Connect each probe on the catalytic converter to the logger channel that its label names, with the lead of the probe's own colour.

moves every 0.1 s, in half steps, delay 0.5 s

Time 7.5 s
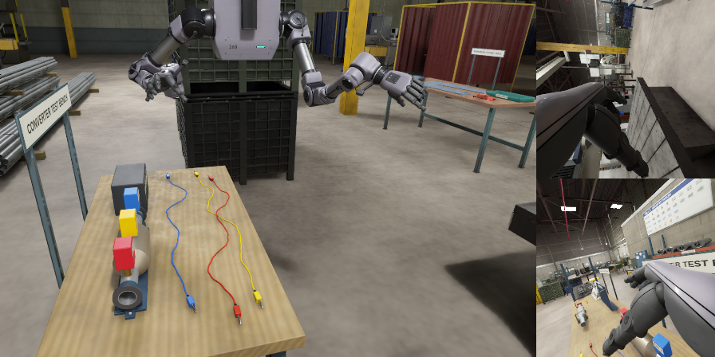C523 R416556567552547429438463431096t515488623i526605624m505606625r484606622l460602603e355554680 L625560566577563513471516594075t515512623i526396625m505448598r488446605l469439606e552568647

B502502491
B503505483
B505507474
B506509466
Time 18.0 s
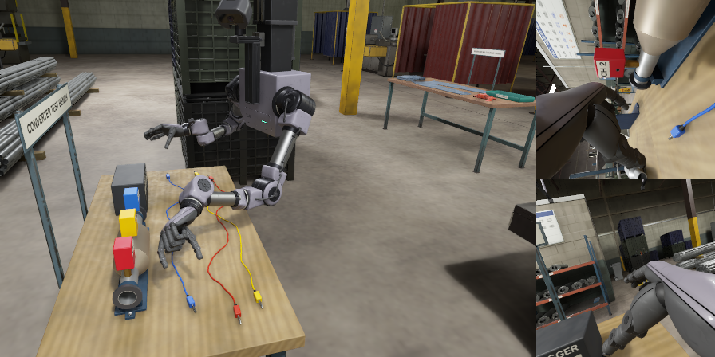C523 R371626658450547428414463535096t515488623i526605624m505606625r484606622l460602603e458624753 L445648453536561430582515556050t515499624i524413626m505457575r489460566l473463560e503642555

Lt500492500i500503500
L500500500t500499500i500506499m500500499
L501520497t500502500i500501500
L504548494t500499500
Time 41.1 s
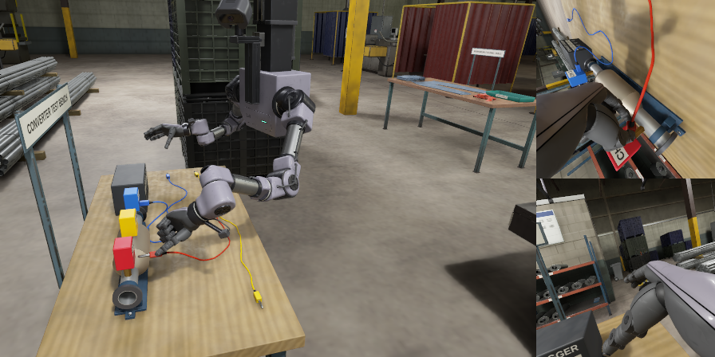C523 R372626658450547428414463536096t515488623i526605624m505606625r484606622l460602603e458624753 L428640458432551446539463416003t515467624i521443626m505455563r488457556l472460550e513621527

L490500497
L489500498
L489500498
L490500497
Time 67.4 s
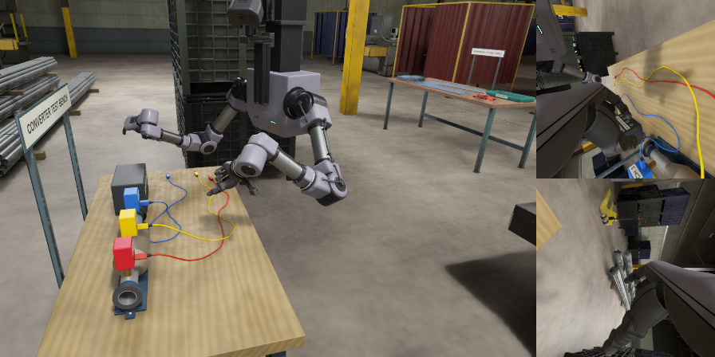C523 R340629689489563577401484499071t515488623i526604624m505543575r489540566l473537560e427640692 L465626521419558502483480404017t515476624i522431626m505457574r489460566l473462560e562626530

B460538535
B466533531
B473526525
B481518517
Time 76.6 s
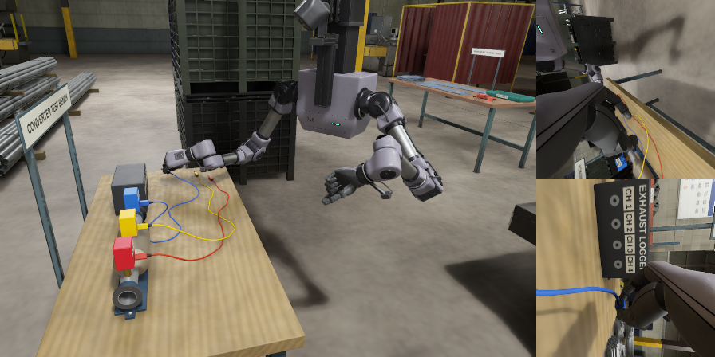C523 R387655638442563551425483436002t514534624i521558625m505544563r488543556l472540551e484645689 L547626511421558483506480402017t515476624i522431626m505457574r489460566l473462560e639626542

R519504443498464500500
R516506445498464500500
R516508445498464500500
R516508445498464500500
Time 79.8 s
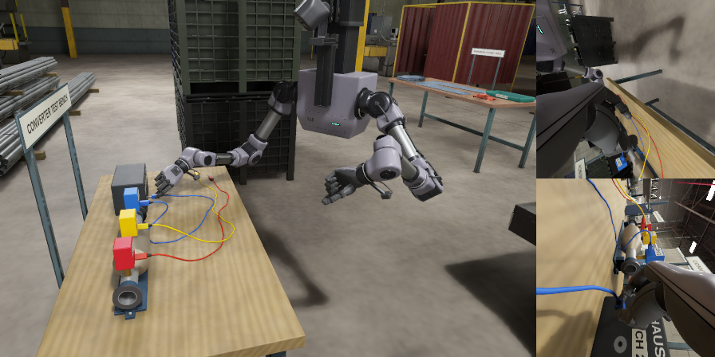C523 R388661587427564478510479403002t515533624i521558625m505544563r488543556l472540551e479645674 L547626511421558483506480402017t515476624i522431626m505457574r489460566l473462560e639626542

hold
R488498497t505523491i498479490
R480498494t507533485i498469483
R482496497t507534484i498468482
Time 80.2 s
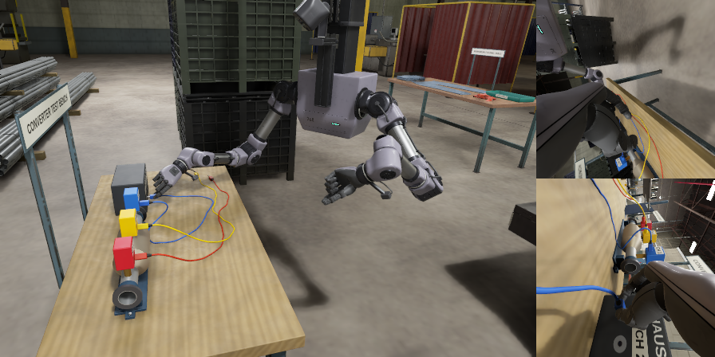C523 R387661586427564478511479403002t515533624i521558625m505544563r488543556l472540551e478645673 L547626511421558483506480402017t515476624i522431626m505457574r489460566l473462560e639626542

hold
R494498500
hold
R492498499
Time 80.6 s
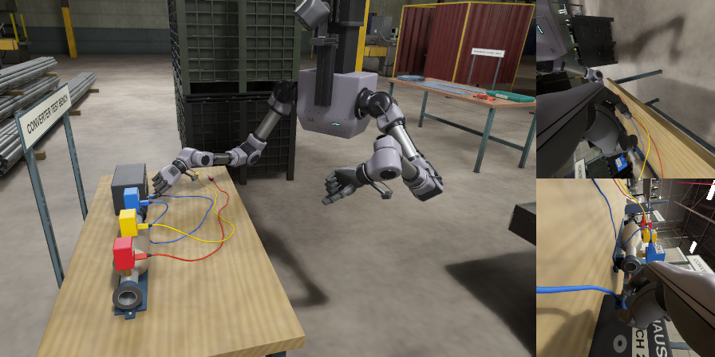C523 R386661586427564478510479403002t515534624i521557625m505544563r488543556l472540551e477644672 L547626511421558483506480402017t515476624i522431626m505457574r489460566l473462560e639626542

R486498497
R480498494
R484498495
hold
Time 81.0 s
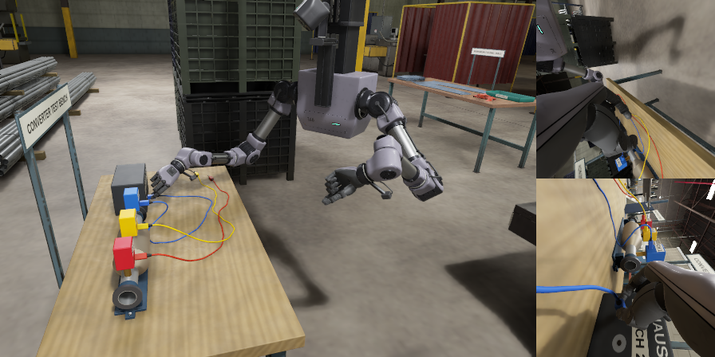C523 R385661586427565478510479403001t514534624i521557625m505544563r488543556l472540551e477644671 L547626511421558483506480402017t515476624i522431626m505457574r489460566l473462560e639626542

hold
R494498496
R502498496
R502498496500500500500
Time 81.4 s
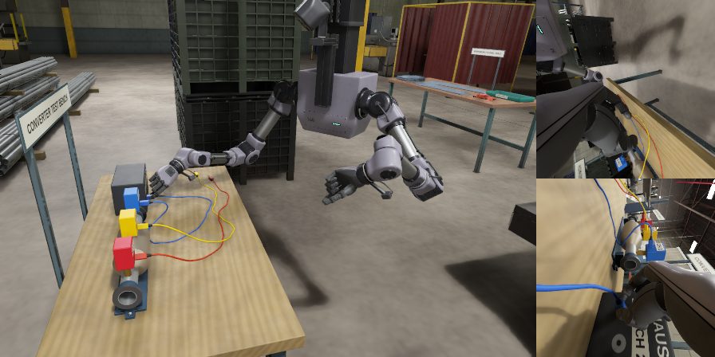C523 R384661585427565478510479403001t515534624i521557625m505544563r488543556l472540551e476643670 L548626511421559483506480402017t515476624i522431626m505457574r489460566l473462560e639626542

hold
hold
R502500496
R506502496
hold
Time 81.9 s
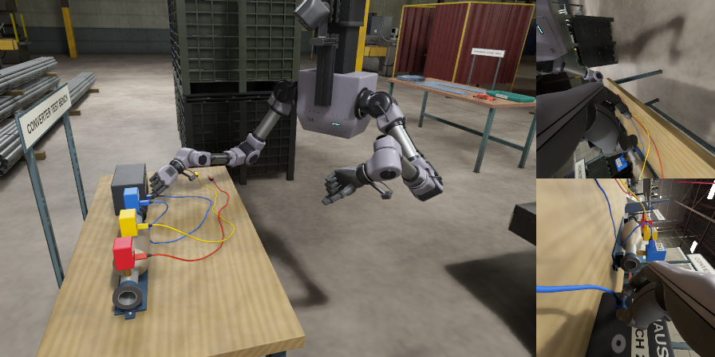C523 R384661585427564478510479403001t514534624i521557625m505544563r488543556l472540551e477644670 L547626511421558483506480402017t515476624i522431626m505457574r489460566l473462560e639626542

hold
hold
R504502496t505518494i499483493
R502502496t501500500i500499500
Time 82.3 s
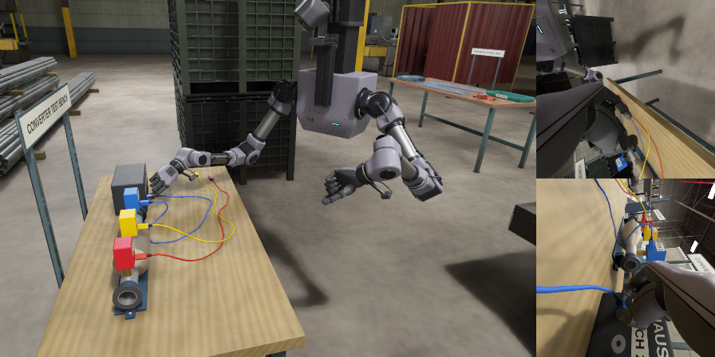C523 R384661585427565479510479403001t514534624i521557625m505544563r488543556l472540551e477644670 L547626511421558483506480402017t515476624i522431626m505457574r489460566l473462560e639626542

Rt500499500i500501500
hold
Rt500501500i500501500
R502500498t501501500i500501500
Rt501497499i500505500m500500501
Rt503493499i501509500m500499505r500498504l500499504
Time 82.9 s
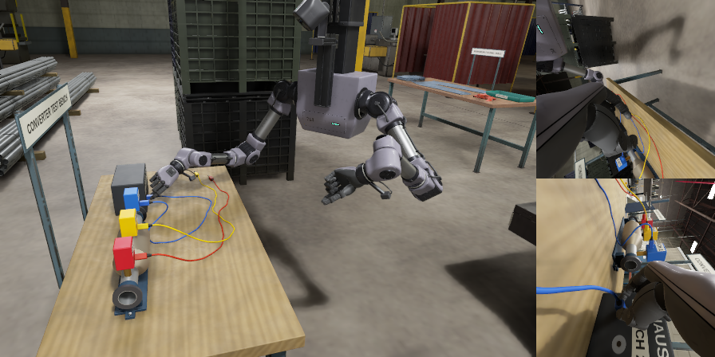C523 R385661585427564479510479403003t513533624i521558625m505544563r488543556l472540551e477644670 L547626511421558483506480402017t515476624i522431626m505457574r489460566l473462560e639626542

Rt503492499i501509500m500498507r500499505
Rt502494500m500499507r500499505l500499504
R502496502t500499500m500500506r500499506l500499504
R510480505t500501501m500501504l500499504
R517462511500502500500r500499504l500499504
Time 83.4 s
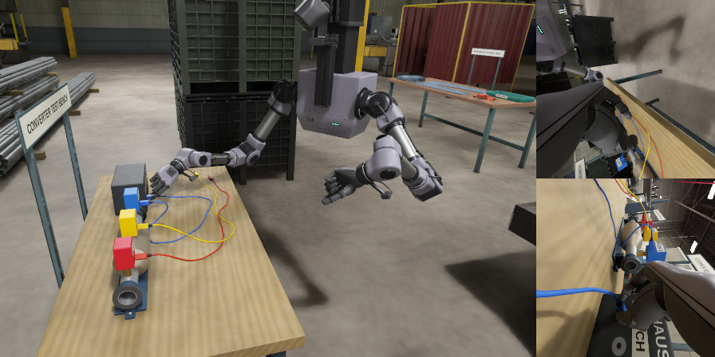C523 R385661584427565478510479403009t513529624i522561625m505544564r488543556l472540551e477644670 L547626511421558483506480402017t515476624i522431626m505457574r489460566l473462560e639626542

R524452526502508500500r500499502l500499502
R531450543502518500500m500500501l500499501
R530464557502526500500
R525482566502532498500
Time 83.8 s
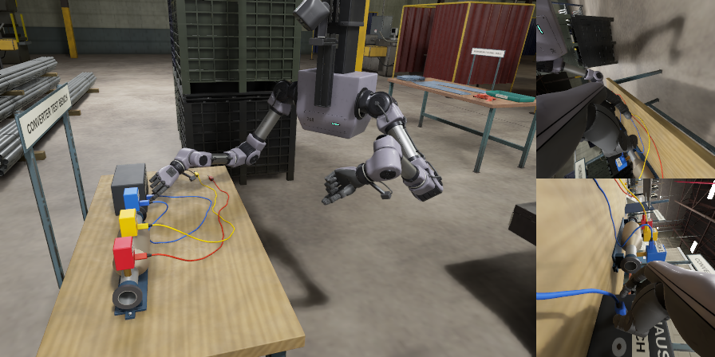C523 R385661585427565478510479403018t515523624i522568625m505543572r489541563l473539556e477644671 L547626511421558483506480402017t515476624i522431626m505457574r489460566l473462560e639626542

R523492570502536498500
R523494570502538498500
R523496568504536498500
R523498568504536498500
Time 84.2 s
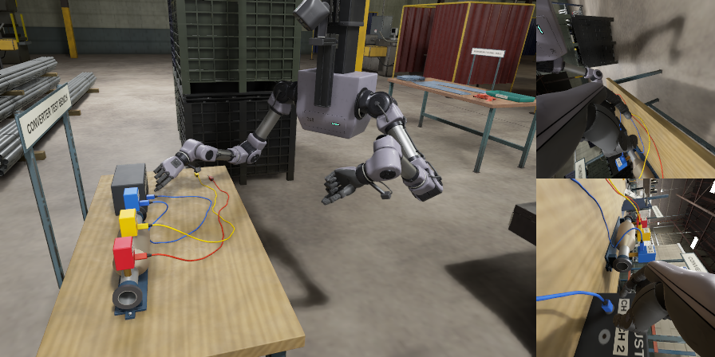C523 R391650592425565486501480402017t515524625i522569625m505544574r489540566l473538559e480645679 L547626511421558483506480402017t515476624i522431626m505457574r489460566l473462560e639626542

R521500570504536498500
R521502570504536498500
R521504570504536496500
R522508572504536496500
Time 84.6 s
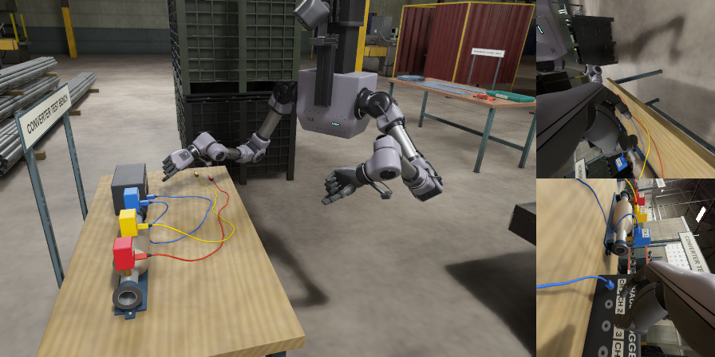C523 R396648608425566507475482405017t515524625i522569625m505543574r489540566l473538559e486646687 L547626511421558483506480402017t515476624i522431626m505457574r489460566l473462560e639626542

R520510572504536498500
R520512572504538498500
R521512570504538496500
R519514570504536496500
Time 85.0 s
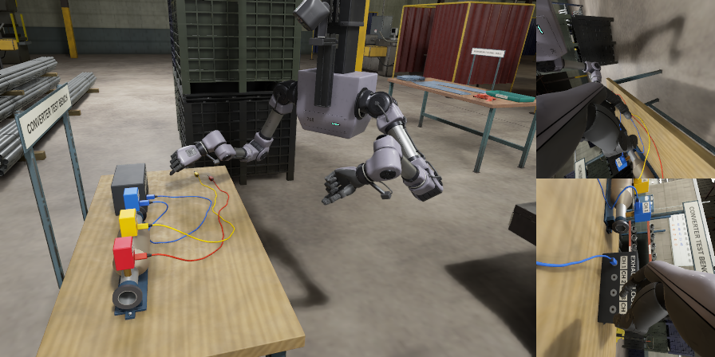C523 R401648624431567527451484414017t515524625i522569625m505543574r489540566l473538559e489646694 L547626511421558483506480402017t515476624i522431626m505457574r489460566l473462560e639626542

R518516572504536498500
R520518572504536496500
R520518572504536496500
R519518570504534496500
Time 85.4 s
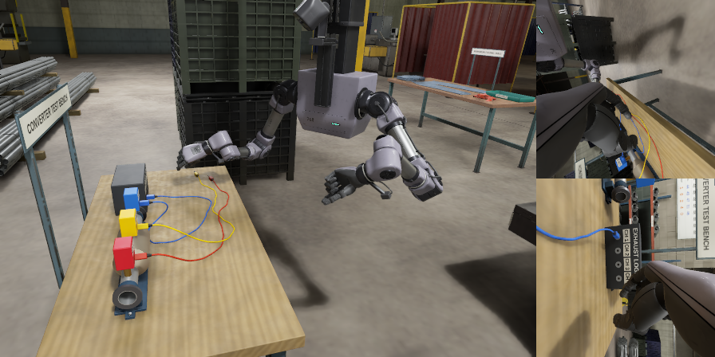C523 R406650640442567546430487430017t515524625i522569625m505543574r489540566l473538559e492645700 L547626511421558483506480402017t515476624i522431626m505457574r489460566l473462560e639626542

R513514557504528498500
R509510541502522498500
R506506521
hold
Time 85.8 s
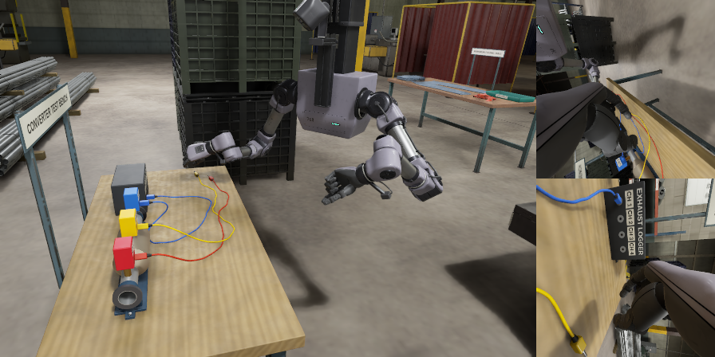C523 R411653656457567561413489451017t515524625i522569625m505543574r489540566l473538559e492642707 L547626511421558483506480402017t515476624i522431626m505457574r489460566l473462560e639626542

R500500500
hold
R498504500
R498530506498502506500
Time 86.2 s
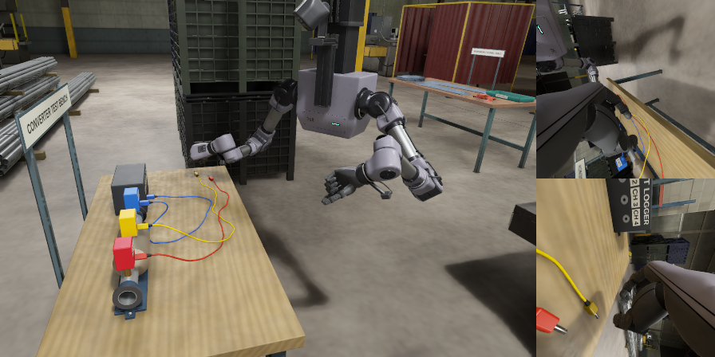C523 R415656667471567569406491468017t515524625i522569625m505543574r489540566l473538559e491640711 L547626511421558483506480402017t515476624i522431626m505457574r489460566l473462560e639626542

R497558512495502510500
R499572510497500508500
R498568506498500506500
R498540502
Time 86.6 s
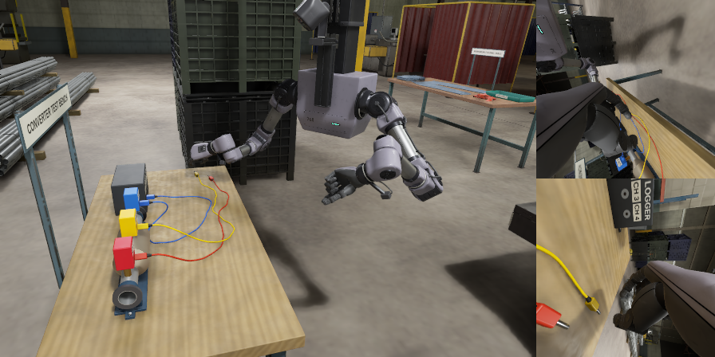C523 R415656667471566569406491468017t515524625i522569625m505543574r489540566l473538559e491640711 L547626511421558483506480402017t515476624i522431626m505457574r489460566l473462560e639626542

R500514502
hold
hold
Rt500502500i500499500
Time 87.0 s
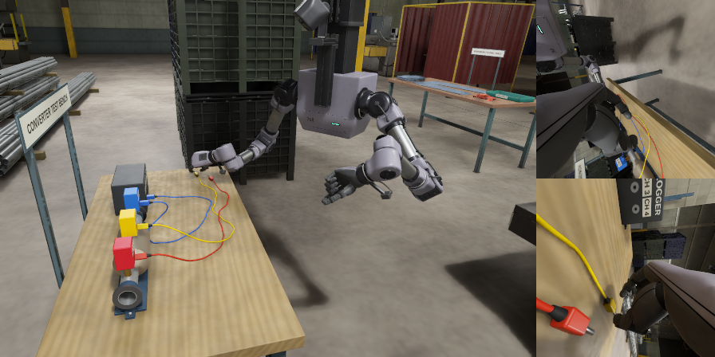C523 R414670669468566568406485470017t515524625i522569625m505543574r489540566l473538559e499643710 L547626511421558483506480402017t515476624i522431626m505457574r489460566l473462560e639626542

Rt500505500i500496500
Rt500505500
Rt500505500i499496500
Rt500505500i499496500
Rt500505500i499496500
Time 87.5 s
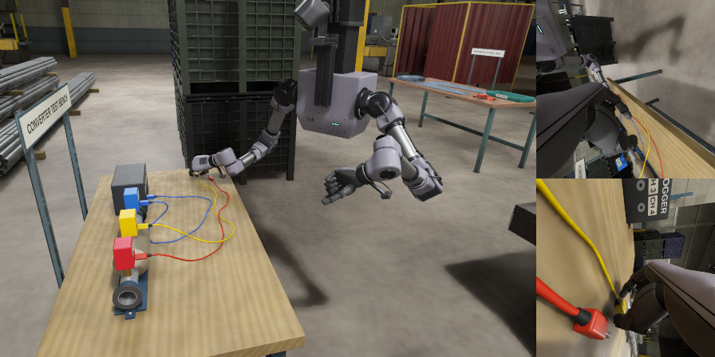C523 R414672669468566567406485470017t515524625i522569625m505543574r489540566l473538559e500643710 L547626511421558483506480402017t515476624i522431626m505457574r489460566l473462560e639626542

Rt500505500i499495500
Rt500505500i499495500
Rt500501500i500499500
Rt501508497i499493497m500500499r500500499
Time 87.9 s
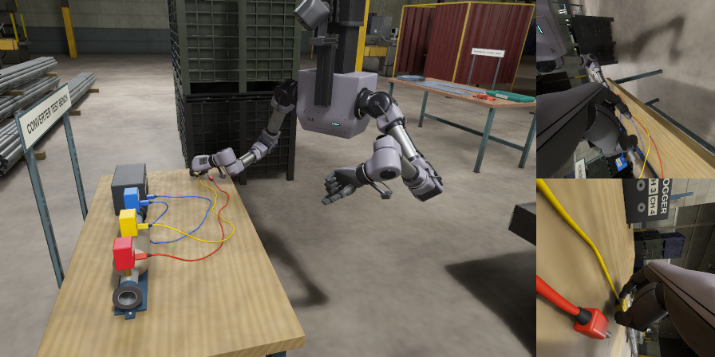C523 R414672669468567567406485470008t515530625i522564625m505543574r489540566l473538559e500643710 L547626511421558483506480402017t515476624i522431626m505457574r489460566l473462560e639626542

Rt502515494i499487494m500500497r500500497l500500498
Rt503519493i499482493
Rt503517494m500500497r500500497l500500497
R500492500m500500497r500500497
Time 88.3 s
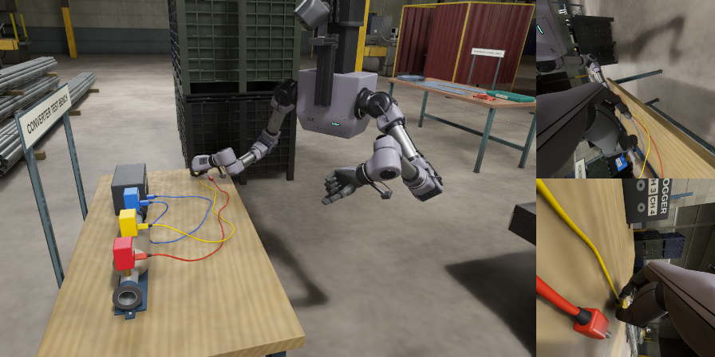C523 R414671669468566567406485470004t515533625i522561626m505543574r489540566l473538559e500643710 L547626511421558483506480402017t515476624i522431626m505457574r489460566l473462560e639626542

R500482500m500500497l500500498
R500470500m500500497r500500497l500500498
R498460498
R500458500t505517494m500500497r500501497l500501498
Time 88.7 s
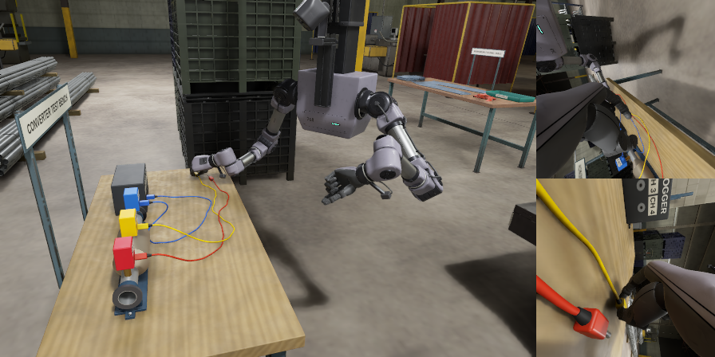C523 R414672669468567567406485470001t513535624i522559625m505544571r489540563l473538557e500643710 L547626511421558483506480402017t515476624i522431626m505457574r489460566l473462560e639626542

R500460500
R500476500m500500497r500501498l500501498
hold
Ri499483493m500501498r500501499l500501498
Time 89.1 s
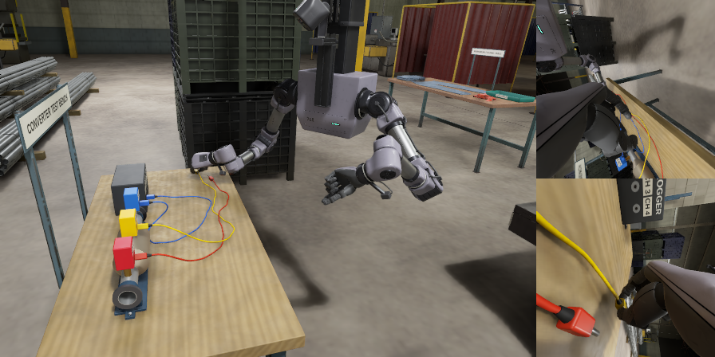C523 R414666669468567567406485470001t513535624i522559625m505544568r489540559l473538555e497641712 L547626511421558483506480402017t515476624i522431626m505457574r489460566l473462560e639626542

hold
R500500500502498500500
R497496492502492500500m500501499r500501499l500501499
R491492483502484500500
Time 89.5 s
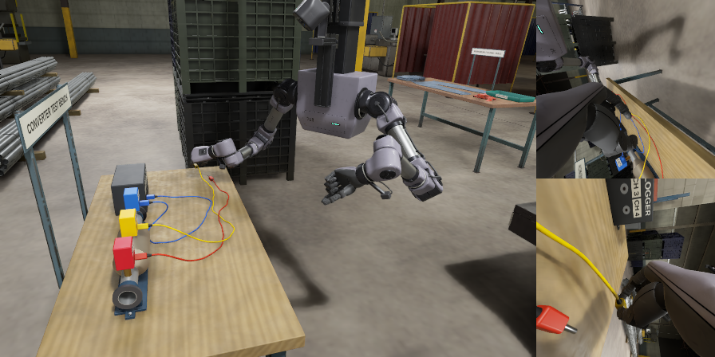C523 R414660669468567567406485470001t514535624i522559625m505544564r488541557l473539553e494639714 L547626511421558483506480402017t515476624i522431626m505457574r489460566l473462560e639626542

R486490473502474498500
R483488465504468496500
R481486460504464496500
R481488460504464498500
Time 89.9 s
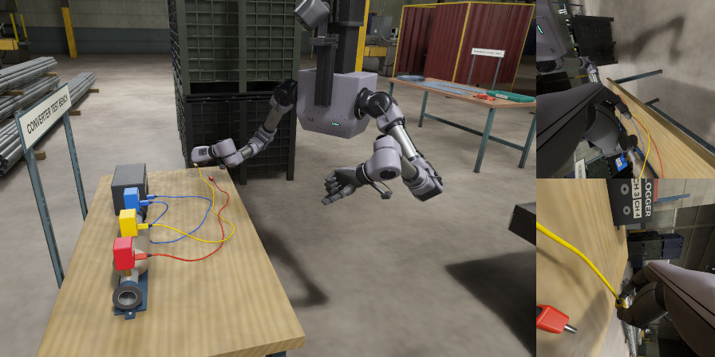C523 R413660669466566567407485467002t514535624i522559625m505545563r488542556l472540551e494639714 L547626511421558483506480402017t515476624i522431626m505457574r489460566l473462560e639626542

R481492462504464498500
R481494462504462496500
R481494462504462496500
R481496464504464498500
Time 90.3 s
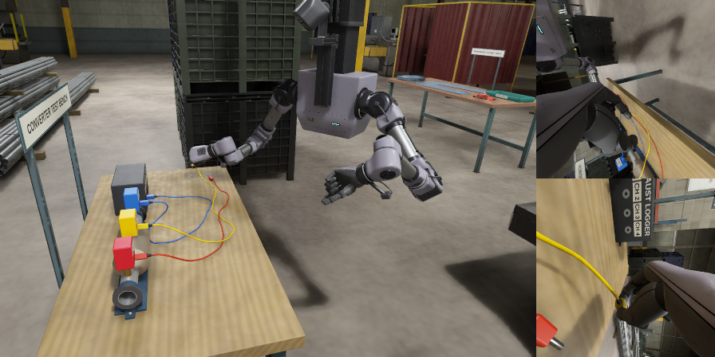C523 R410658662455565561414488450002t514535624i522559625m505545563r488543556l472540551e492637715 L547626511421558483506480402017t515476624i522431626m505457574r489460566l473462560e639626542

R481500462504464498500
R479502460504462496500t506517494
R479502462504464496500
R479504464504464496500
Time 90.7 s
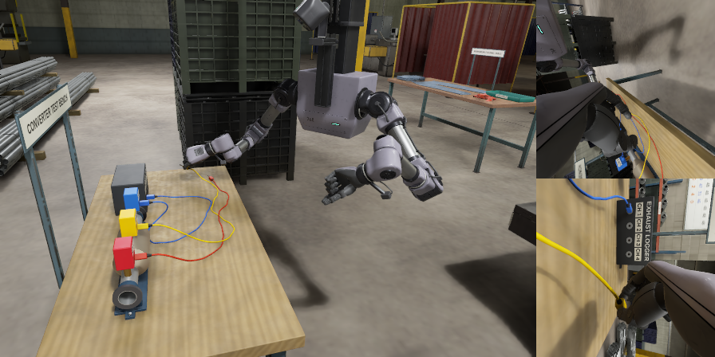C523 R405656653439564547434492426002t514535624i522559625m505545563r488543556l472540551e485629721 L547626511421558483506480402017t515476624i522431626m505457574r489460566l473462560e639626542

R479508462504464496500
R479510462504462496500
R479510462504462496500
R477510464504464496500
